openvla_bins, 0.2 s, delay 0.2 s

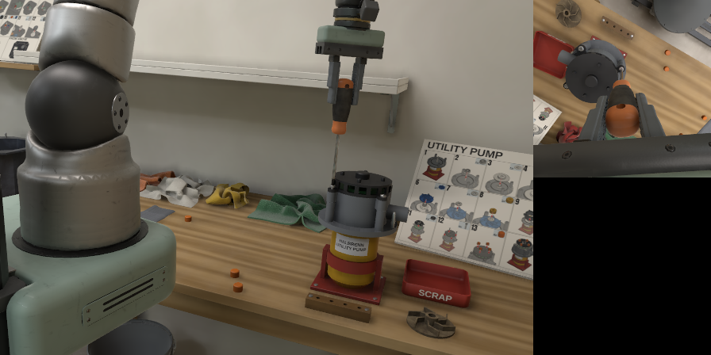R 140 -146 827, -8 96 25, -98 -3 -22, 31. Base. Camera 448, 7 -97 -25

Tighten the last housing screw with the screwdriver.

127 127 128 124 209 148 50 128 128 128
